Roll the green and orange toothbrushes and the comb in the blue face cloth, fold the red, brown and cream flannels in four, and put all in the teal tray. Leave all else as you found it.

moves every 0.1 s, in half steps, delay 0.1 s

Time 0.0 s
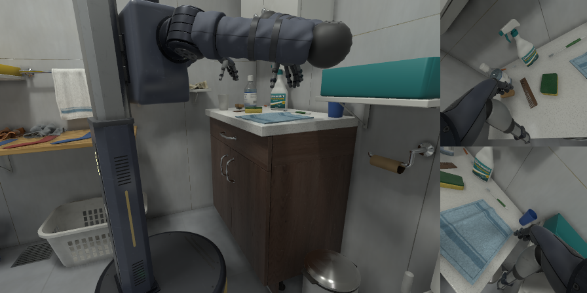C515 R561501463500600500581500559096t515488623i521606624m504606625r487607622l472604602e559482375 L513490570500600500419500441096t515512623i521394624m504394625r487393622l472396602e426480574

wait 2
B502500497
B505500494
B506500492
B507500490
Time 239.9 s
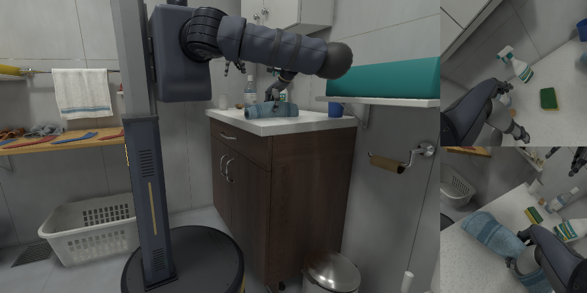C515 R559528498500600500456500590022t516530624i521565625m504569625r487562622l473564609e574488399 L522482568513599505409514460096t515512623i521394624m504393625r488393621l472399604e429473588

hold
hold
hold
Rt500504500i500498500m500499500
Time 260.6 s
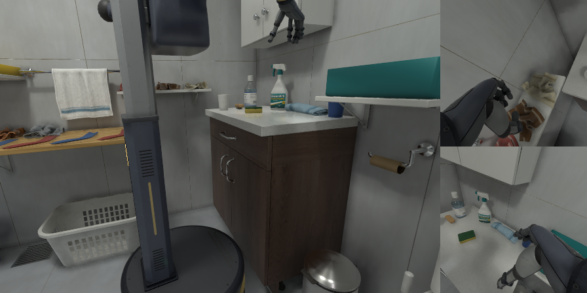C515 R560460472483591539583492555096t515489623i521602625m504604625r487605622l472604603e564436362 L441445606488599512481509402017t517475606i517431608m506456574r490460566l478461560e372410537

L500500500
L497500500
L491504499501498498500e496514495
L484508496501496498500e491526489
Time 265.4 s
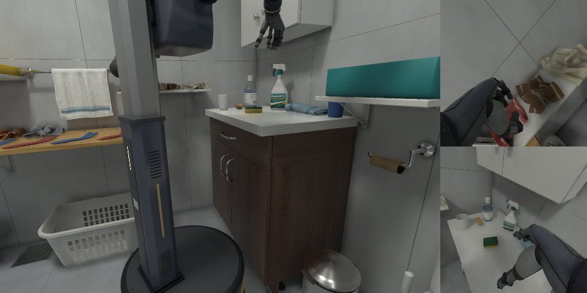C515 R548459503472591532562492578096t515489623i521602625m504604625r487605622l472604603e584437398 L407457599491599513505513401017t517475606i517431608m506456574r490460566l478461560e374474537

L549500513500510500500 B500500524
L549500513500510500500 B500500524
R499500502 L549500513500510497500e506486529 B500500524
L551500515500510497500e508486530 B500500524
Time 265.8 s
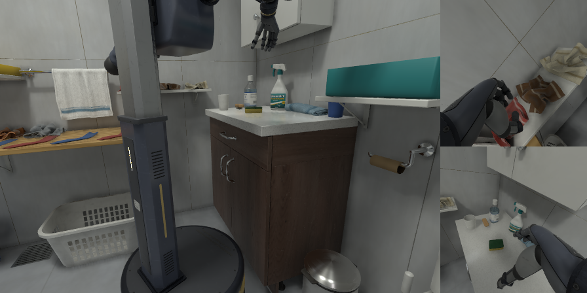C515 R544460510470591530556492582096t515489623i521602625m504604625r487605622l472604603e588437409 L407457599491599512505513401017t517475606i517431608m506456574r490460566l478461560e368471536

L553498516500510500500e505480531 B500500525
L551500515500510500500e502478528 B500500525
L551500515501510498500e502478528 B500500525
L551498515501510498500e503476530 B500500524
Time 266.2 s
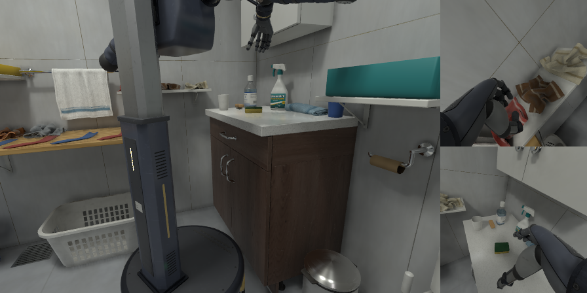C515 R539460517467591527550492586096t515489623i521602625m504604625r487605622l472604603e590437419 L407457599491599512505513401017t517475606i517431608m506456574r490460566l478461560e362466536

L553498516500510500500e502472531 B500500524
L554500514500510500500 B500500525
L554500514501510498500 B500500525
L551500515501510498500 B500500524
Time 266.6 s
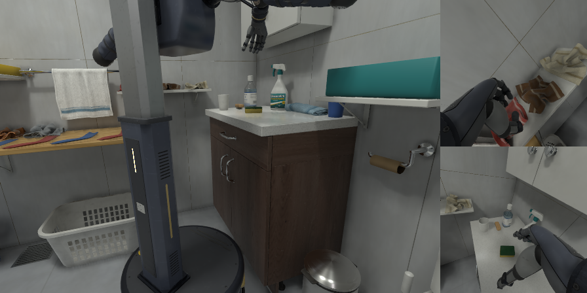C515 R534460523466591525543492590096t515489623i521602625m504604625r487605622l472604603e592437429 L407457599491599513506513401017t517475606i517431608m506456574r490460566l478461560e355458536

L551500515500510500500 B500500524
L551498515500510500500 B500500524
L551498515501510498500 B500500523
R501500498 L548500515501510498500e495440524 B500500522
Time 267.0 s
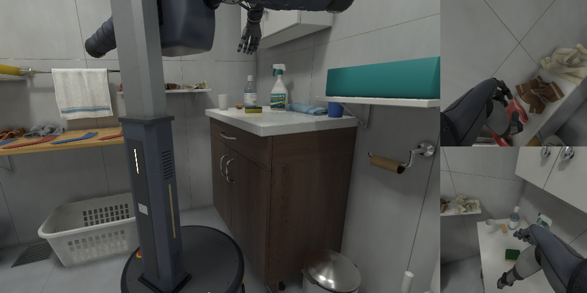C515 R527460529464591522536492593096t515489623i521602625m504604625r487605622l472604603e593437439 L408457600491599513505513401017t517475606i517431608m506456574r490460566l478461560e349447535

L549500513500510500500e495426524 B500500522
R501498498 L551500512500510500500e503426527 B500500522
L548498512501510498500e509432526 B500500521
R503502500 L545500513501510498500 B500500520
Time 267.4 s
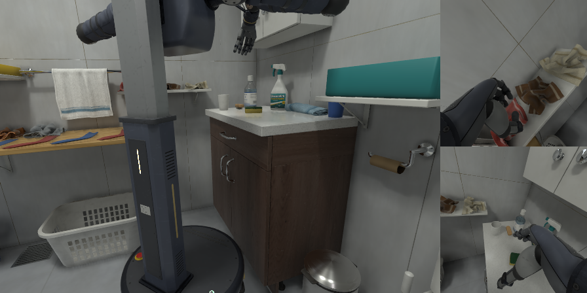C515 R522460533462591519529492595096t515489623i521602625m504604625r487605622l472604603e594437448 L408457600491599513505513401017t517475606i517431608m506456574r490460566l478461560e343431533

R504500498 L545500513501508498500 B500500520
L545500513498508499500 B500500519
L542498510500508500500 B500500518
R501500498500502500500 L542498510500508500500 B500500518
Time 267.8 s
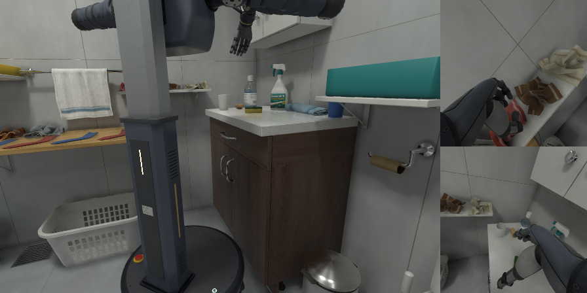C515 R518460537461591517524492597096t515489623i521602625m504604625r487605622l472604603e594437456 L409457600491599513504513401017t517475606i517431608m506456574r490460566l478461560e342417533

R502500497 L539500511501508498500 B500500517
L537500510501508498500 B500500516
R504500498 L536500509500508500500 B500500515
L535500510500506500500e525460520 B500500514
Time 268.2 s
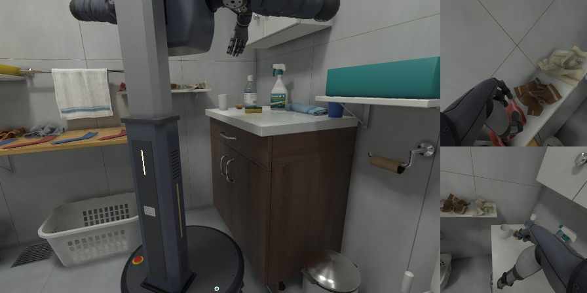C515 R514460540461591516520492598096t515489623i521602625m504604625r487605622l472604603e593437462 L410457600491599513503513401017t517475606i517431608m506456574r490460566l478461560e343408532

R504500498500502500500 L533498509500506500500e524464518 B500500513
L531498508500506500500e520474517 B500500512
R502498497 L529500508501506498500e519474514 B500500511
R502500497 L525500506501506498500e518478513 B500500510
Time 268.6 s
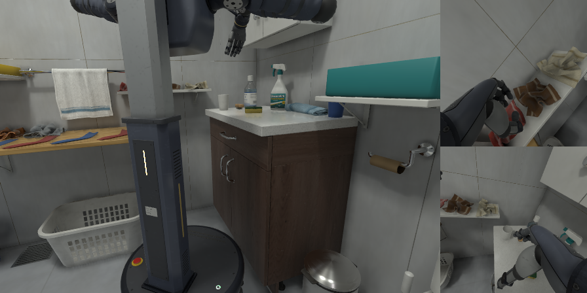C515 R511460541460591515517492598096t515489623i521602625m504604625r487605622l472604603e593437466 L411457601492599513503513401017t517475606i517431608m506456574r490460566l478461560e345401532

L524500505500504500500 B500500509
R502500497500502500500 L521500505500504500500 B500500508
R504500498 L518500506500504500500 B500500507
R504500498 L516498504 B500500505
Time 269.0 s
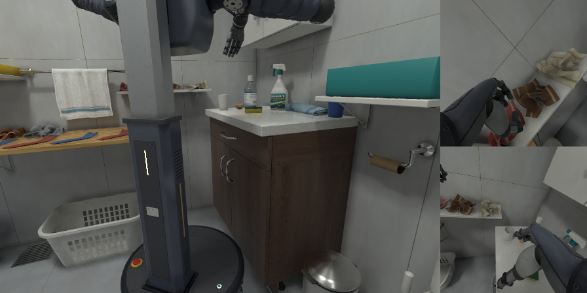C515 R510460542460591514516492598096t515489623i521602625m504604625r487605622l472604603e593436469 L412457601491599513502513401017t517475606i517431608m506456574r490460566l478461560e346398532

R504500498 L515498503500502500500 B500500504
L513500502500504500500 B500500503
R502500497500502500500 L510500503 B500500503
R502500497 L506500502
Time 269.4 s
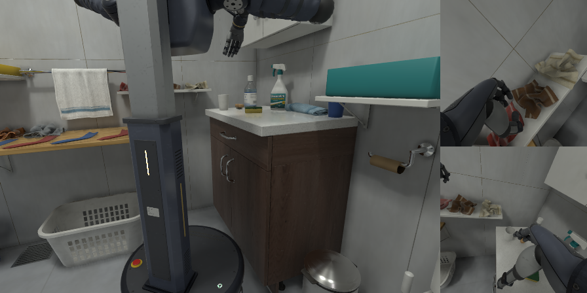C515 R510460542460591514516492598096t515489623i521602625m504604625r487605622l472604603e593436470 L413457601492599513501513401017t517475606i517431608m506456574r490460566l478461560e347396533

R504498498 L504500501
R504498498 L506500502
hold
hold
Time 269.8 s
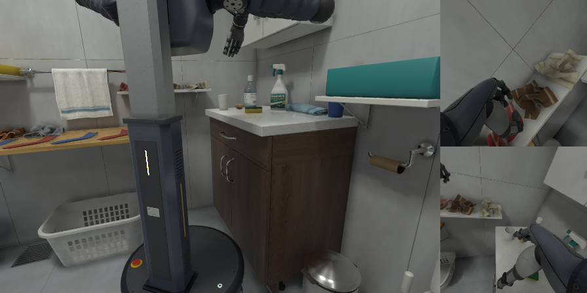C515 R510459542460591514516492598096t515489623i521602625m504604625r487605622l472604603e593436469 L414457601491599513501513401017t517475606i517431608m506456574r490460566l478461560e348395533

L501498498500502500500
R500500500
L498500499
R500500500
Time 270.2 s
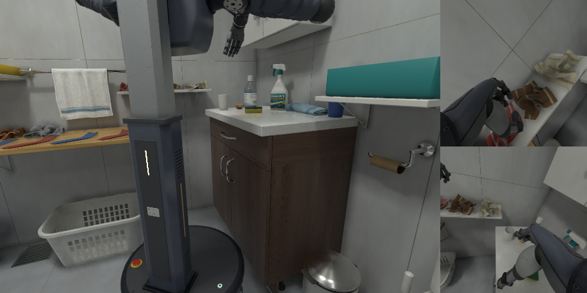C515 R510460542460591514516492598096t515489623i521602625m504604625r487605622l472604603e593436469 L414457601492599513500513401017t517475606i517431608m506456574r490460566l478461560e348395533

hold
Lt500502500i500498500
L497502498499502502500t499506500i499495500
L492504494500504503500e486518495
L483508490501510506500t500503500e478532489
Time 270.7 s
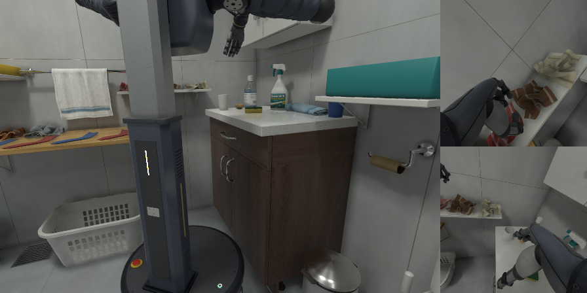C515 R510460542460591514516492598096t515489623i521602625m504604625r487605622l472604603e593436469 L414458601491599513499513401023t516480606i516427608m506456574r490460566l478461560e347397533

L473514486497516510500e468544482
L464518481498520513500e462556475
L458520480497522515500e461560469
L458522477497524515500e462562463
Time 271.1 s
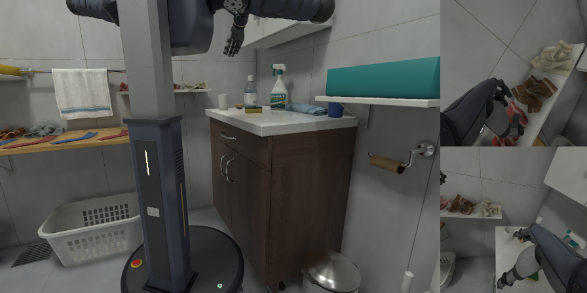C515 R510459542460591514516492598096t515489623i521602625m504604625r487605622l472604603e593436469 L406461597483598513483510402024t516480606i516426608m506456574r490460566l478461560e339408527

L458524477498524516500e468562462
L459524475497524518500e470558459
L458522477497524518500
L458522477498524516500
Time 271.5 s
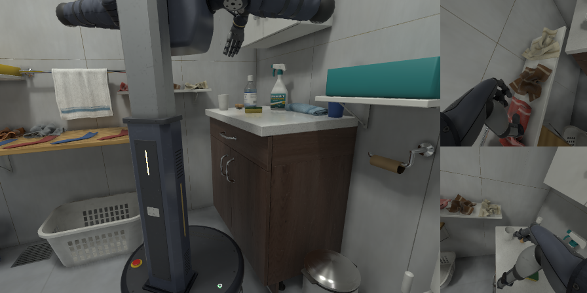C515 R510460542460591514516492598096t515489623i521602625m504604625r487605622l472604603e593436469 L396466592474595515464505407024t516480606i516426608m506456574r490460566l478461560e332421518

L458522477498524516500
Re499500502 L458524480498524516500e482540450
L458528482501524516500e484536447
L459530485502524514500e489534447
